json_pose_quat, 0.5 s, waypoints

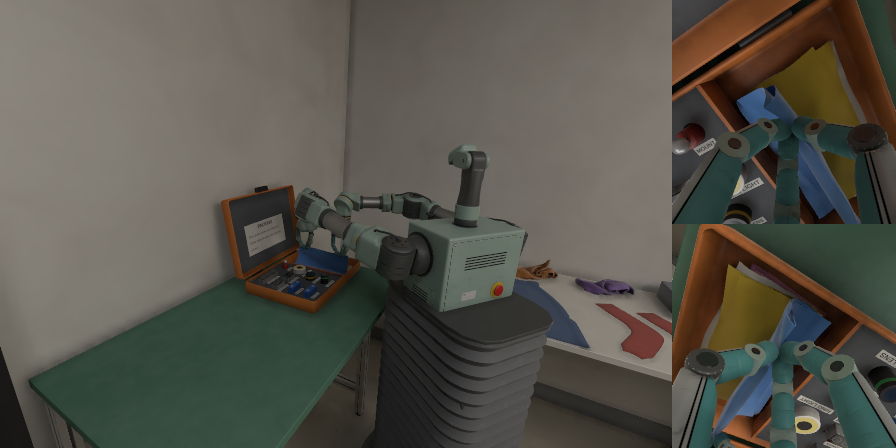R 546 152 112, 8 1 -100, -66 75 -4, 0, tips 0 -14 145, 6 1 147, -4 1 147. L 683 272 111, 14 2 -99, 66 -75 8, 2, tips 0 16 144, 4 1 147, -6 1 147. Base. Camera -607 678 622, 88 -38 -28, -39 -92 4
{"right": {"position": [0.546, 0.152, 0.112], "rotation": [0.040, -0.354, 0.934, -0.008], "gripper": 0.000, "thumb": [0.000, -0.014, 0.145], "index": [0.006, 0.001, 0.147], "middle": [-0.004, 0.001, 0.147]}, "left": {"position": [0.683, 0.272, 0.111], "rotation": [0.017, 0.933, 0.352, 0.071], "gripper": 0.002, "thumb": [0.000, 0.016, 0.144], "index": [0.004, 0.001, 0.147], "middle": [-0.006, 0.001, 0.147]}, "base": [0.000, 0.000, 0.000]}

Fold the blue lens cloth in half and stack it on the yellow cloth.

{"right": {"position": [0.555, 0.141, 0.100], "rotation": [0.043, -0.354, 0.934, -0.018], "gripper": 0.010, "thumb": [0.000, -0.003, 0.140], "index": [-0.015, -0.009, 0.132], "middle": [0.016, -0.009, 0.132]}, "left": {"position": [0.691, 0.261, 0.098], "rotation": [0.029, 0.930, 0.358, 0.081], "gripper": 0.014, "thumb": [0.000, 0.007, 0.139], "index": [-0.017, 0.010, 0.131], "middle": [0.016, 0.010, 0.132]}}
